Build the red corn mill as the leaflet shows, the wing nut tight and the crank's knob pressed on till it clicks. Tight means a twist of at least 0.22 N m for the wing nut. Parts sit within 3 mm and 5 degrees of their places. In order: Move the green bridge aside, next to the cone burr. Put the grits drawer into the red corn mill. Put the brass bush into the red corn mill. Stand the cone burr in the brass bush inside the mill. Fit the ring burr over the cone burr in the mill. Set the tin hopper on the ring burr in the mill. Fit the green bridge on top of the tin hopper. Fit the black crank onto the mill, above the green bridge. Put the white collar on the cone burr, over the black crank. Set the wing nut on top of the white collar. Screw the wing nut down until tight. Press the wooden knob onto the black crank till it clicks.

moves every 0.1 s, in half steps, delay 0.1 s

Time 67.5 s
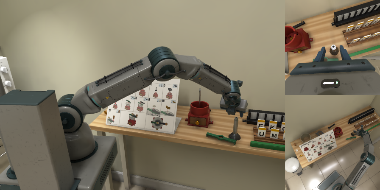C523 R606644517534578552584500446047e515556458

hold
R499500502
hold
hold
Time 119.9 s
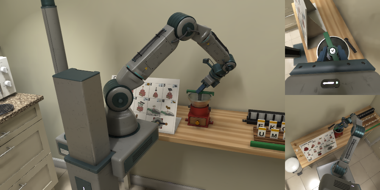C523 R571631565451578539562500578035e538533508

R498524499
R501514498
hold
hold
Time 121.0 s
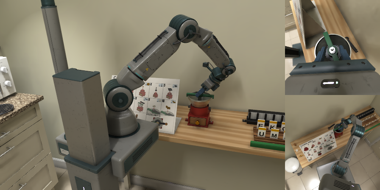C523 R571635565451578539562500578046e540535509

R512480489
R525462483
R533448478
R539450486500502500500
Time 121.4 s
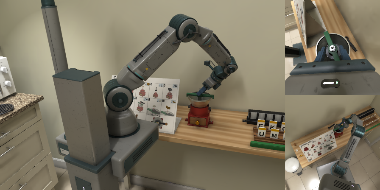C523 R573632563451578539562500578046e540534507

R542466506500504500500
R549488536502508501500
R557506562501512503500
R563524576501516503484
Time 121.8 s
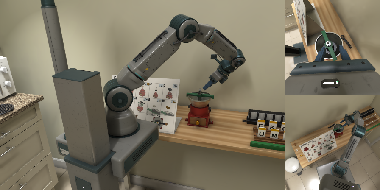C523 R582624564452578541565500576046e541536508

R561544582502520501500
R554564578502520501500
R542580567502520501500
R533594558502520501500
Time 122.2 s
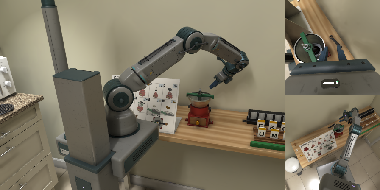C523 R594632579457577546573500568030e548551516

R521602550500520500500
R511604542500520500500
R504602537503518499500
R498586529503514499500
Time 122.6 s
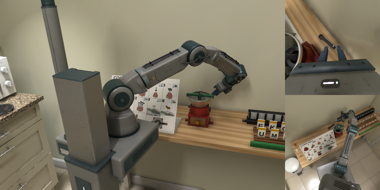C523 R599651590462577552581501558030e553566522

R497564520500512500500
R499536510
R499516502
hold
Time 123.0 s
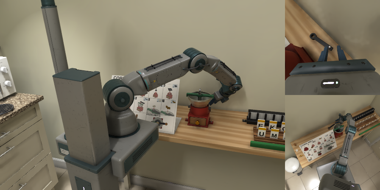C523 R599665595467576555586500551030e554574525

R500500500
hold
R499502502
R492510504
R485520507
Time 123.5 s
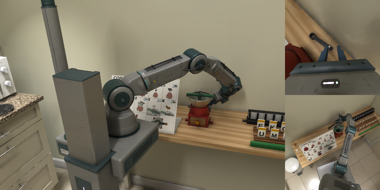C523 R599666595467577555586500551030e554574525

R480526508
R480526508e501506496
R482526509
R485522507
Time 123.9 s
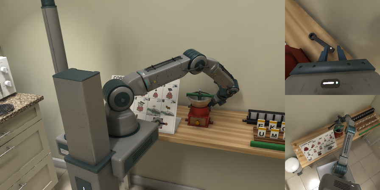C523 R596670596467577555586500551030e554576525

R490514505
R495504502
hold
R500500500501502498470
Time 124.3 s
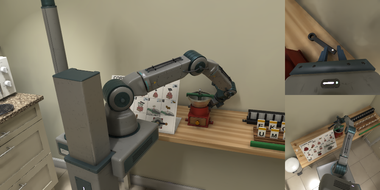C523 R593673597467576555586500551030e554577526

hold
R500500500500500500500
R500500500
hold
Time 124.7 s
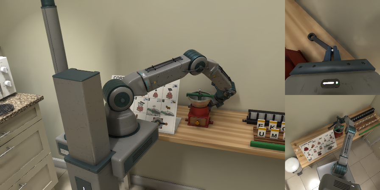C523 R593673597468577556586499551007e554576525

hold
R510486495
R520474492
R528462486
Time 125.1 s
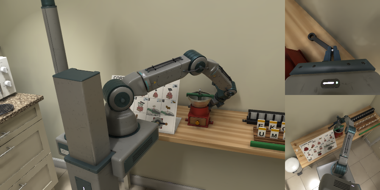C523 R595672597468577555586500551007e554576525

R527456484
R527442482502506501500
R526426479502512501500
R526408473500514500500
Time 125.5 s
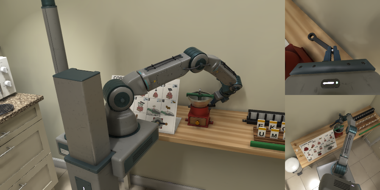C523 R600662594469576557587499549007e555573523

R527396469499514502500
R524390466499514502500
R519390464502514501500
R514388460500512500500
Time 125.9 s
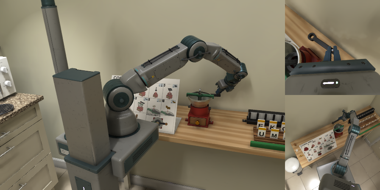C523 R605642587475577559592500539007e552558518

R509390456500508500500
R502394452500506500500
R494402443
R484426431499504502500
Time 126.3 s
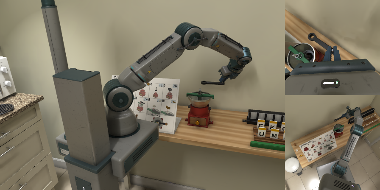C523 R606620578479577561594499534007e546543511

R475456419
R468494415
R465518416500502500500
R470530435
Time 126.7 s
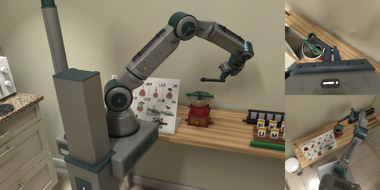C523 R601613562480577561595500532007e539532502

R478526454
R488516479
R496506492
hold
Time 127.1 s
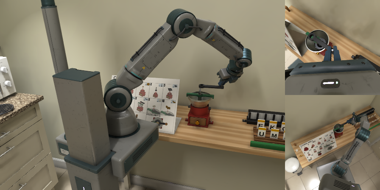C523 R597618554480577561595500531007e536528497

hold
R497502508500496500500
R495504515501492498500
R495506521501488496500
R495506521499488496500
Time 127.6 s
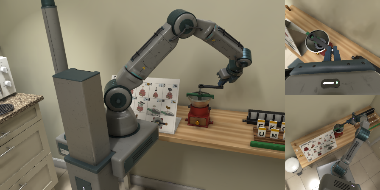C523 R597618556479577560594499534007e537529498

R495506515498492495500
R494506511499496491500
R492506504498498489500
R493508502498500489500
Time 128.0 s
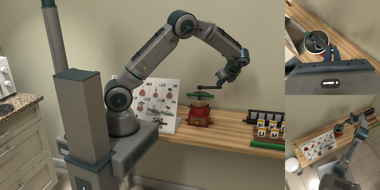C523 R596620559478578558592496539007e537529500

R496508501497500490500
R496506501498500493500
R496506499
R498506499
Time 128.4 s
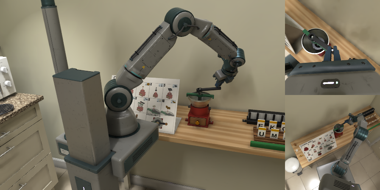C523 R595622559484581557591489540007e535527500

R502506501
R504502499
R507500498
R508500496
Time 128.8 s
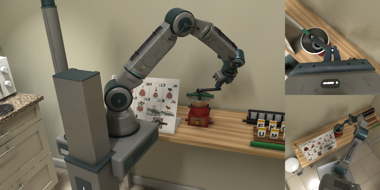C523 R595623559484581557591490540007e535528500

R507502498500500500500
R504504499501500503500
R505506498502500507500
R505508498503502510500
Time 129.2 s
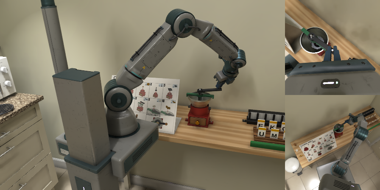C523 R596623559483580557591490541007e536529501

R505510498502502511500
R505508498503500510500
R504508499502500507500
R503506499502500505500
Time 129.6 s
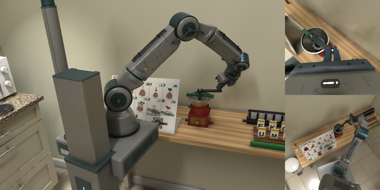C523 R596625559477578559592497540007e540532500

R500506500
R498506499501500498500
R497510501499500497500
R496514501
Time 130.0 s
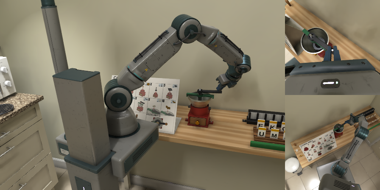C523 R596626559476577560592498540007e541534500

R496512499499502502500
R499506496501504503500
R500500494501506503500
R499500496501506503500
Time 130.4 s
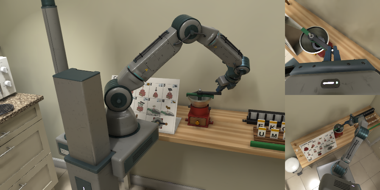C523 R596629558476577560592498539007e541534500

R499500496499506502500
R498500495501506503500
R498500493501506503500
R500500494501506503500
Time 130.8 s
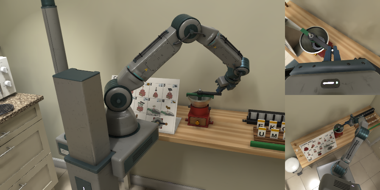C523 R596629558478576561594499535007e541534499

hold
hold
hold
R498500499500500500517
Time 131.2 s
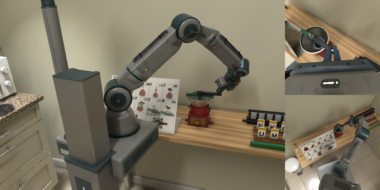C523 R596629557479576562595500532007e541533498

hold
hold
hold
R502492494
R505480485
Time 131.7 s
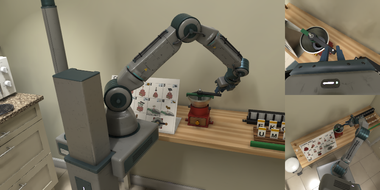C523 R595629557479576562595500532024e541533498

R508466475
R507456473501502503500
R500458487501506503500
R485468512503510503500
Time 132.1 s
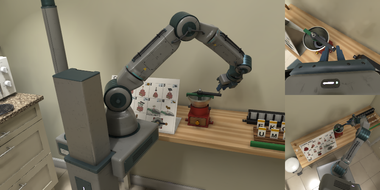C523 R597623553479576562595500532024e539531497

R467474541504516506500
R451476563508522509500e463466504
R440474575508526507500e456460506
R435474579508528507500
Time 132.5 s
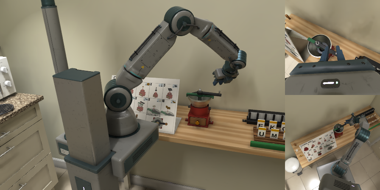C523 R591617559483573566598503521024e533525497

R428476581506526506500
R423480582504526506500
R420482580505524504500
R418484578503524503500
